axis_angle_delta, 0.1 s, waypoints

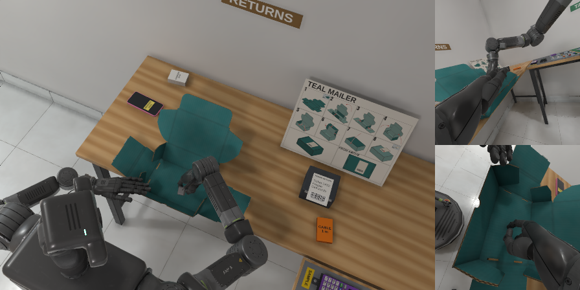R 463 -65 833, -10 -33 -94, 29 89 -34, 0, tips 33 78 95, 29 110 121, 5 40 64, -10 38 59, -22 38 55. L 307 121 857, -2 -65 -76, -51 66 -55, 28, tips 56 -104 74, 26 -143 97, 4 -151 106, -17 -142 101, -40 -122 85. Base. Camera -139 -363 2257, 49 19 -85, 43 -90 5

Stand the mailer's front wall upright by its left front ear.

right position: -0.3 -0.3 -0.6; rotation: -0.95 0.32 0.05 2.0; thumb: 0.0 0.0 0.0; index: 0.1 -0.2 0.1; middle: 0.0 0.0 0.0; ring: 0.0 -0.1 0.0; little: 0.0 0.0 0.0
left position: 0.1 0.1 -1.2; rotation: 0.82 -0.47 0.33 1.0; gripper: 2.8; thumb: -0.1 0.1 0.1; index: 0.0 0.0 0.0; middle: 0.0 -0.3 -0.4; ring: 0.0 -0.3 -0.5; little: 0.0 0.0 0.0
base: 0.0 0.0 0.0
